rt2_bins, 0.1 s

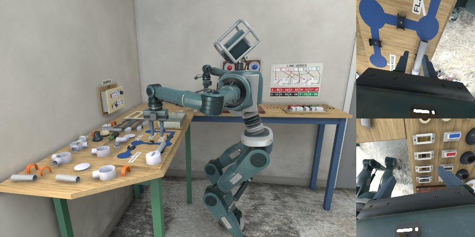R 323 -388 1002, 6 2 -100, 30 -95 0, 110. L 367 441 941, 1 0 -100, -99 -15 -1, 36. Base. Camera -76 1307 1277, 34 -90 -26, -94 -35 -4

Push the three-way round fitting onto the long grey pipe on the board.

0 128 128 128 128 128 128 0 128 128 129 127 128 128 171 143 137 126
